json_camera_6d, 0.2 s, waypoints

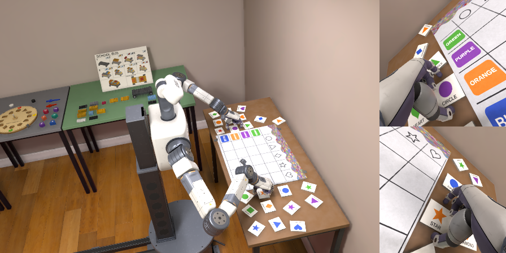R 390 350 1834, 10 77 62, 99 -16 4, 45, tips 12 5 122, 15 88 123, 6 43 74, -10 40 66, -21 39 60. L 295 8 2273, 11 77 62, -98 17 -4, 46, tips 13 -5 122, 15 -89 123, 6 -43 74, -10 -40 66, -22 -39 60. Base. Camera 1474, -11 -77 -63
{"right": {"position": [0.390, 0.350, 1.834], "rotation": [-0.134, -0.611, 0.780, 0.986, -0.165, 0.040], "gripper": 0.045, "thumb": [0.012, 0.005, 0.122], "index": [0.015, 0.088, 0.123], "middle": [0.006, 0.043, 0.074], "ring": [-0.010, 0.040, 0.066], "little": [-0.021, 0.039, 0.060]}, "left": {"position": [0.295, 0.008, 2.273], "rotation": [0.135, 0.611, -0.780, -0.985, 0.169, -0.039], "gripper": 0.046, "thumb": [0.013, -0.005, 0.122], "index": [0.015, -0.089, 0.123], "middle": [0.006, -0.043, 0.074], "ring": [-0.010, -0.040, 0.066], "little": [-0.022, -0.039, 0.060]}, "base": [0.000, 0.000, 0.000]}

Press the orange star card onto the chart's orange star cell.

{"right": {"position": [0.390, 0.354, 1.837], "rotation": [-0.134, -0.611, 0.780, 0.985, -0.165, 0.040], "gripper": 0.046, "thumb": [0.012, 0.005, 0.122], "index": [0.015, 0.088, 0.123], "middle": [0.006, 0.044, 0.075], "ring": [-0.010, 0.040, 0.066], "little": [-0.021, 0.039, 0.060]}, "left": {"position": [0.295, 0.011, 2.277], "rotation": [0.136, 0.611, -0.780, -0.985, 0.170, -0.039], "gripper": 0.046, "thumb": [0.013, -0.005, 0.122], "index": [0.015, -0.089, 0.123], "middle": [0.006, -0.043, 0.074], "ring": [-0.010, -0.040, 0.066], "little": [-0.021, -0.040, 0.060]}, "base": [0.000, 0.000, 0.000]}
